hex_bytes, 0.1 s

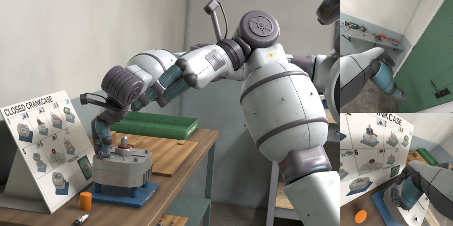R -171 402 1500, 0 100 0, -32 0 95, 9, tips 24 37 133, 26 79 135, 9 54 93. L -34 148 998, -78 61 14, 14 -4 99, 68, tips 21 2 153, 21 -118 155, 9 -54 93. Base. Camera 1380, 1 17 99, 100 -7 0

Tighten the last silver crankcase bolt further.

7F98028018187ED5FFEC48008008008008008008008008008008008008008008006E1800800800800800800800800800800800800
